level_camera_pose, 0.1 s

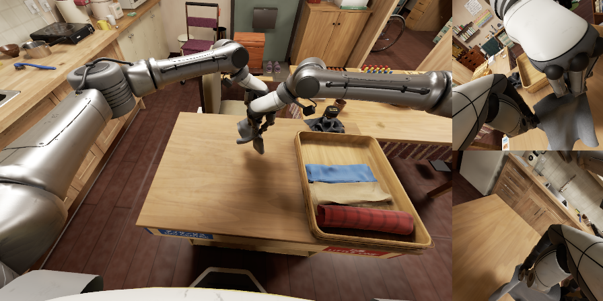R 107 450 453, 0 100 8, -100 0 2, 0, tips 17 39 134, 19 51 134, 7 49 68, -11 46 60. L 107 451 556, 0 100 0, -100 0 2, 0, tips 17 -43 135, 18 -58 136, 7 -49 68, -11 -47 61. Base. Camera 638, 0 78 63, 100 0 0
R527612363500600508400500502000t500500500i500500500m500500500r500500500 L527613389500600500400500502000t500500500i500500500m500500500r500500500 B500500500

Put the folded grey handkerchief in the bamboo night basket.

R526612363500600508400500502000t505537482i507464477 L526613389500600500400500502000t505462479i509541476m500501501 B500481500
